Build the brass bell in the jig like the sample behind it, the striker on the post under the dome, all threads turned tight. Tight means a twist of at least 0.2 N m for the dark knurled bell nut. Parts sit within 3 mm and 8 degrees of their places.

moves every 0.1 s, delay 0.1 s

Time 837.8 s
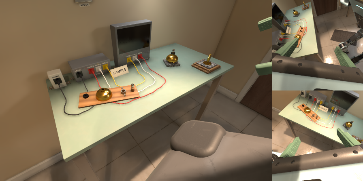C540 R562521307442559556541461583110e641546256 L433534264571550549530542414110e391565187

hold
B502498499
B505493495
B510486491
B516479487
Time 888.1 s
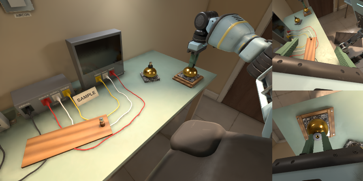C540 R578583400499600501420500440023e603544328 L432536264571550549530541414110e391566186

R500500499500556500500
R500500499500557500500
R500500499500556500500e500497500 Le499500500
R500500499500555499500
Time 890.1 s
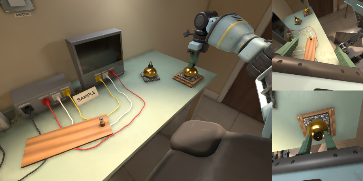C540 R578583400500600500573500569037e602544328 L432535264571550549530541414110e391566186

R500500500500498499500
R500500500500488500500
R500500500500476500500
R501500500500461500500
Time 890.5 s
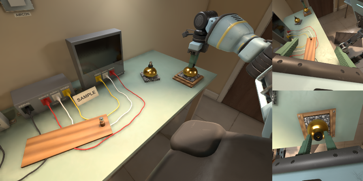C540 R578583400500600500563500577037e602544328 L432535264571550549530541414110e391566186

R500500500500450500500
R500500500500445500500
R500500500499444500500
R500500500499444500500
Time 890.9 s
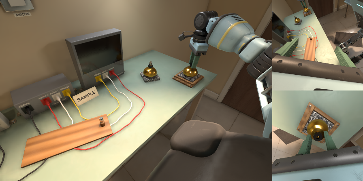C540 R578583400501600501494499600037e603544328 L432535264571550549530542414110e391566186

R500500500499443501500
R500500500500444501500
R500500500500444500500
R500500500500444500500
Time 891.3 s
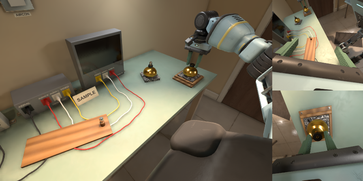C540 R578583400500600501421499561037e603544328 L432535264571550549530542414110e391566186

R500500500499444500500
R500500500499444500500e500498501
R500500500500444500500
R500499500500444500500
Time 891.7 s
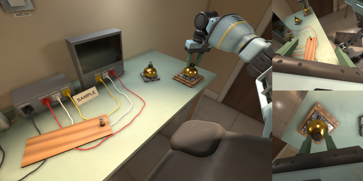C540 R578583399500600500400500491037e602544328 L432535264571550549530541414110e391566186

R500500500500443500500
R500500500499444500500
R500500500499445500500
R500501500500445500500
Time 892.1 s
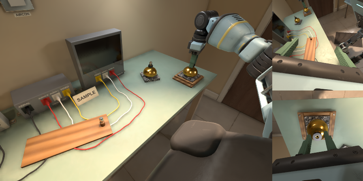C540 R578583400500600500450500414037e602544328 L432535264571550549530542414110e391566186

R500500500500444500500
R500499500500444500500
R500500500499444500500e501497500
R500501500499445500500
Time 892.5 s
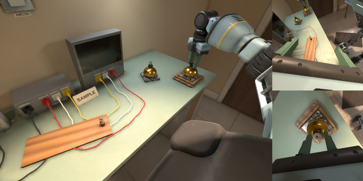C540 R578583399500600500532500405037e602544328 L432535264571550549530542414110e391566186

R500500500500444501500
R500500500500444500500
R500500500500446500500
R500500500499457500500
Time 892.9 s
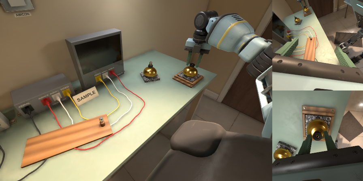C540 R578583399500600500587500451037e602543328 L432535264571550549530542414110e391566186

R500500500499470500463
R500500500500484500500
R500500500
hold
